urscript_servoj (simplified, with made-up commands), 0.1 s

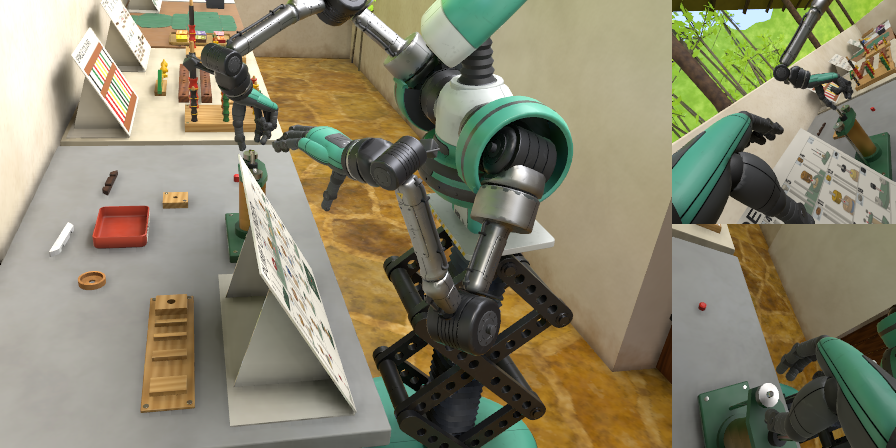R joints 141 11 -141 79 139 -106 173, 474 -163 1037, -1 1 -100, -71 -71 0, 44, tips 15 18 124, 24 76 125, 6 76 125, -10 40 66, -21 39 60. L joints 29 27 25 129 92 -94 -20, 410 206 1118, 31 -52 -80, -41 69 -60, 96, tips 15 12 123, 21 -106 124, 4 -106 125, -13 -107 122, -28 -104 102. Torso joints 230. Base. Camera 584 1169 1536, -20 -86 -46, -98 19 7
right: servoj([2.4541, 0.1977, -2.4539, 1.3853, 2.4175, -1.8511, 3.0168])
right: rq_move(139)
right: set_thumb([0.015, 0.018, 0.124])
right: set_index([0.024, 0.076, 0.125])
right: set_middle([0.006, 0.076, 0.125])
right: set_ring([-0.010, 0.040, 0.066])
right: set_little([-0.021, 0.039, 0.060])
left: servoj([0.5117, 0.4678, 0.4416, 2.2507, 1.6043, -1.6387, -0.3559])
left: rq_move(0)
left: set_thumb([0.015, 0.012, 0.123])
left: set_index([0.021, -0.106, 0.124])
left: set_middle([0.004, -0.106, 0.125])
left: set_ring([-0.013, -0.107, 0.122])
left: set_little([-0.028, -0.104, 0.102])
set_torso([0.230])
set_base([0.000, 0.000, 0.0000])

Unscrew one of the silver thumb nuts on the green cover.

right: servoj([2.4349, 0.1999, -2.4676, 1.4006, 2.4086, -1.8169, 3.0206])
right: rq_move(138)
right: set_thumb([0.014, 0.018, 0.124])
right: set_ring([-0.011, 0.040, 0.066])
set_base([0.000, 0.000, 0.0001])
